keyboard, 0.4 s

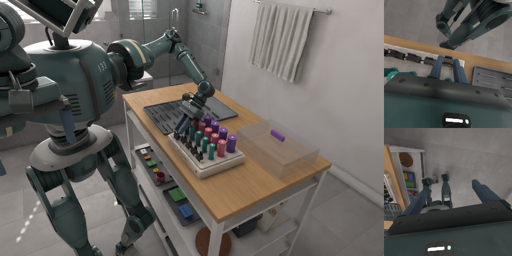R -264 282 352, 0 100 0, -63 0 -77, 110. L -29 573 893, -53 77 -36, -52 5 85, 26. Base. Camera 662, 2 53 85, 100 -5 0

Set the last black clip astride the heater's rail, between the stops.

L> r51
